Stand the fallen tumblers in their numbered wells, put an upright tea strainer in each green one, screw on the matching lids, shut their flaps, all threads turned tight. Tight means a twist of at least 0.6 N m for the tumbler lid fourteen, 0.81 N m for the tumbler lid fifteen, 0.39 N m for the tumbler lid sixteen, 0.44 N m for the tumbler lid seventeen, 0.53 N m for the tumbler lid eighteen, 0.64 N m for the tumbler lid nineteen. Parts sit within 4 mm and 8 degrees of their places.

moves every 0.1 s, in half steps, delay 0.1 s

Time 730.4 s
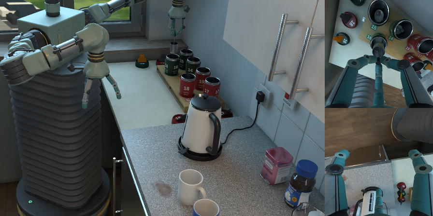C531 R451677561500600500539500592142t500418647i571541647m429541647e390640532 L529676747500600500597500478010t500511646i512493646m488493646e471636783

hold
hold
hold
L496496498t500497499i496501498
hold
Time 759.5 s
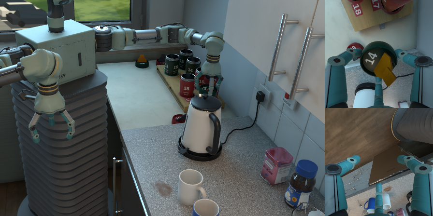C531 R425677497500600500568500573096t500443647i548528647m452528647e358639490 L568700639500600500574500567078t500549646i544475647m464479646e525656693

L507390509500388500500e502432482
L509392511500388500500e503420478
L512398516500386500500e496422481
L519410524500386500500e494424481
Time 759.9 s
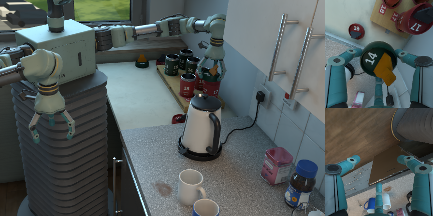C531 R425677497500600500568500573096t500443647i548528647m452528647e358639490 L570681641500600500513500599078t500549646i544475647m464479646e525644691

L532430536500386500500e494438481
L545454549502386500500e496456479
L555482561502386500500e503478478
L555510561502390500500e504504482
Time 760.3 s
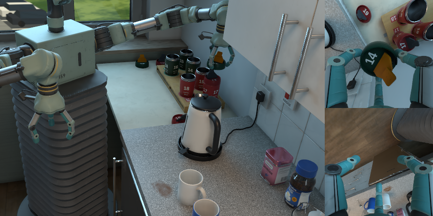C531 R425677497500600500568500573096t500443647i548528647m452528647e358639490 L578672648499600500445500584078t500549646i544475647m464479646e524635688

L545542549500400498500e511526491
L529560531500418498500
L514558518500442498500
L505540509500464498500
